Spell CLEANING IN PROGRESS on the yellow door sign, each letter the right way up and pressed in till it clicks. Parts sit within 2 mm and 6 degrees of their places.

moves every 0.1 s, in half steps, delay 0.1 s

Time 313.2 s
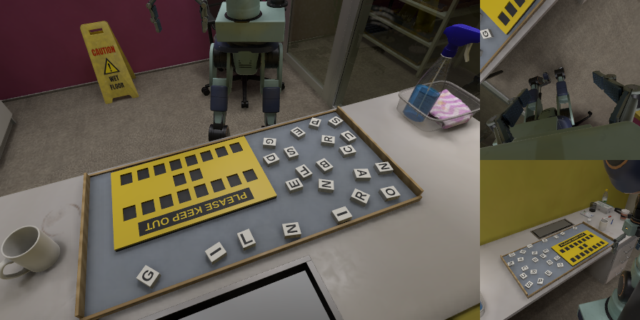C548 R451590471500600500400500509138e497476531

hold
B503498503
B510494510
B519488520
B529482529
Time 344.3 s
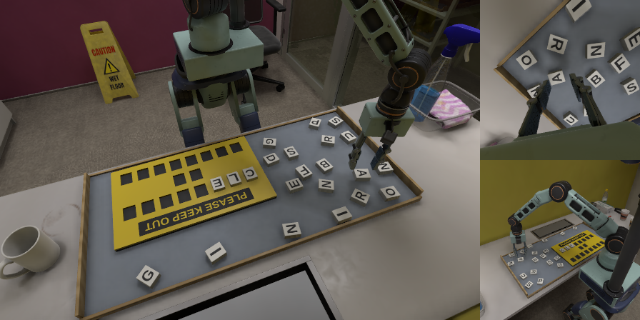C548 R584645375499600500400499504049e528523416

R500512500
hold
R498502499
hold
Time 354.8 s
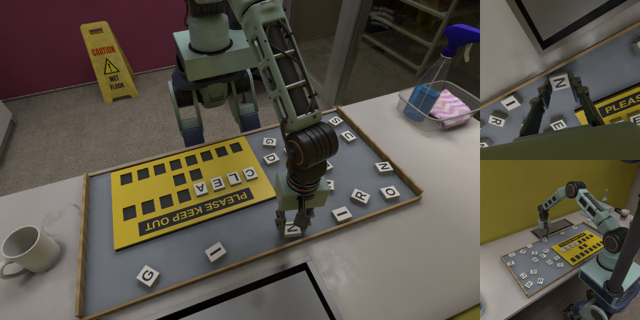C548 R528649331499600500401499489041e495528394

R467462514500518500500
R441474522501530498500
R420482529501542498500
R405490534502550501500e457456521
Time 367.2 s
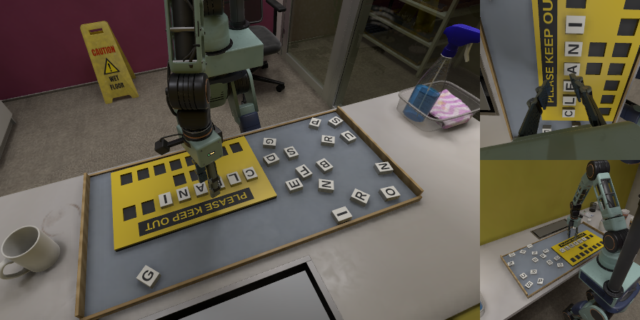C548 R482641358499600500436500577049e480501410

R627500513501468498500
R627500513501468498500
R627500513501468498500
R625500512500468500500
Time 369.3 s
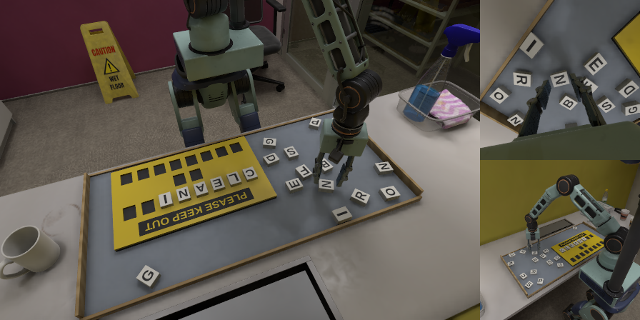C548 R557650366500600500402499520049e516518410

R500518500
hold
R500502500
R500500500500500500481
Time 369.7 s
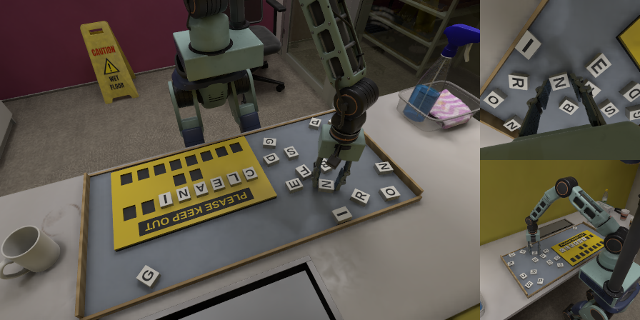C548 R557654366500600500402499520049e517520409

hold
R500500500
hold
hold
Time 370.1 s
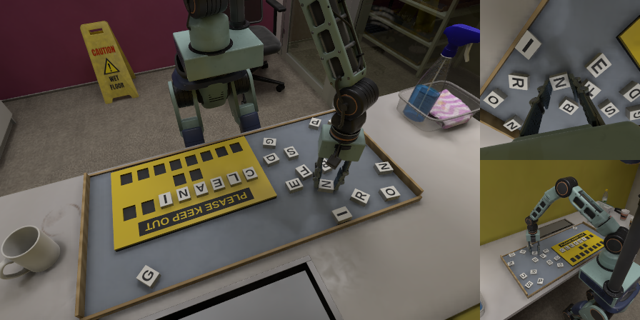C548 R557654366500600500402499520041e517520409

hold
R500478500
R496458499500498500500
R482454498500492500500
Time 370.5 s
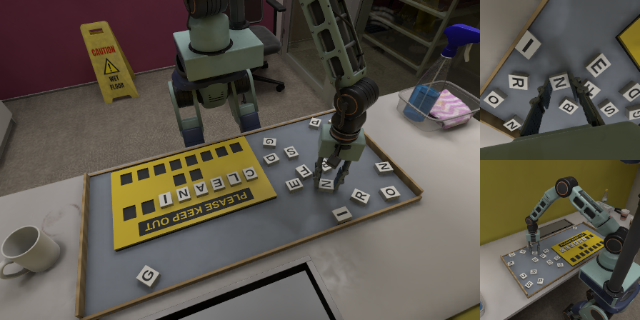C548 R557650366500600500402500519041e515517411

R462464495500482500500
R433474491500468500500
R408484491500456500500
R390492487502446501500
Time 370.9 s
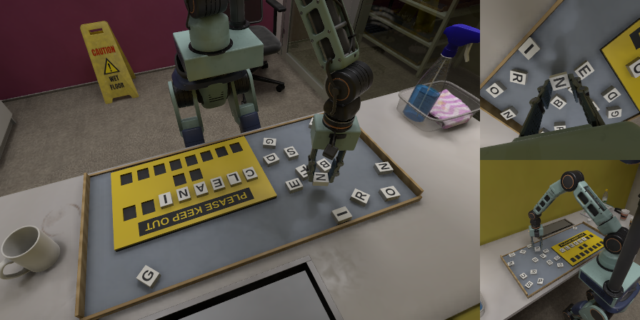C548 R546643364500600499400500501041e505509411

R380494485502442501500
R376496484502440501500
R378498486502440501500
R378498486500440500500
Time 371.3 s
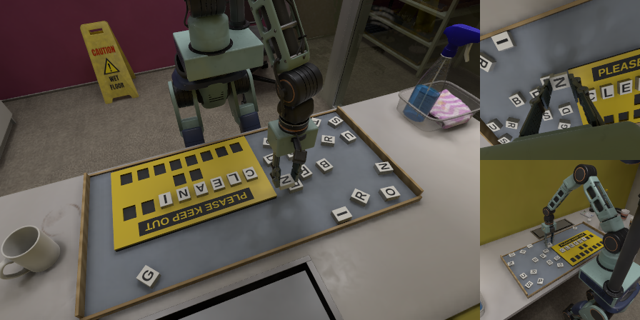C548 R523642361500600500407500464041e490506408

R376500486500440500500
R376500486499440502500
R374500483499438502500e402504501
R378500484502440501500
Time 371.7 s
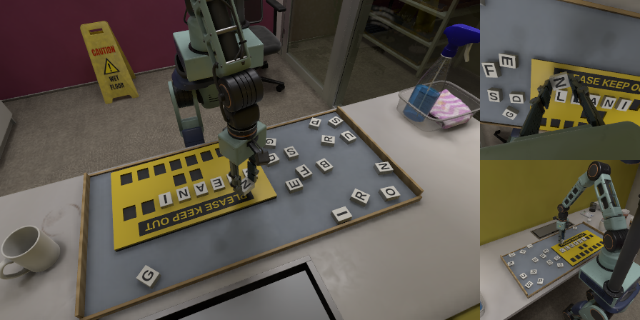C548 R492642357500600500437500422041e464505407

R376500486502440501500
R374500485499438502500
R376500484497440501500
R374502485500440500500
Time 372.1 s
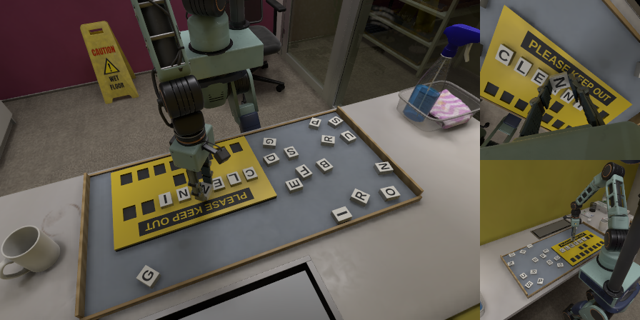C548 R465642354499600501479500402041e444508410

R378504486500440500500
R388504486499446502500
R407508488499454502500
R435516492499466502500
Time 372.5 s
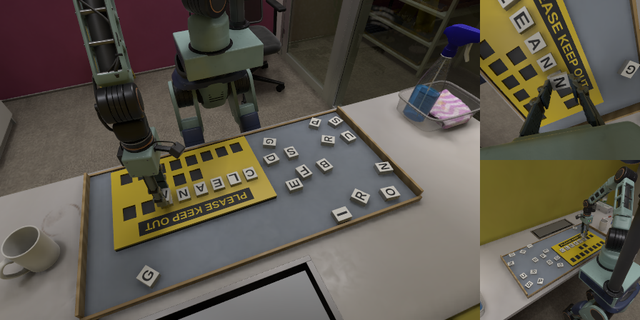C548 R440643350499600501521501402041e428514414

R461524497500480500500
R484524498500492500500
R494522498
R501512498
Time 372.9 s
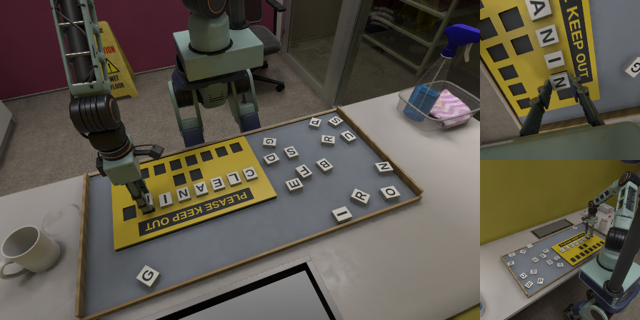C548 R432647350500600501534501406041e424518414

hold
hold
hold
R500504500
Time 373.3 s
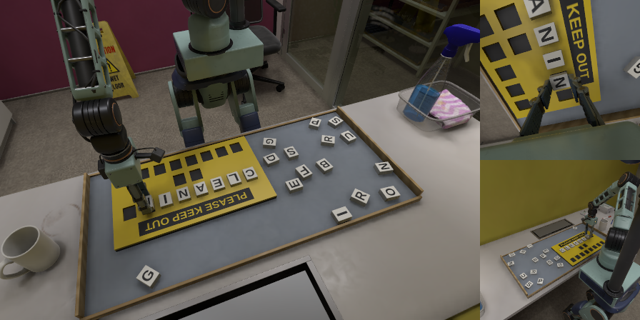C548 R432649349499600501534501406041e424519413

R500510500
R500514500
R500516500498498499500
R500526500
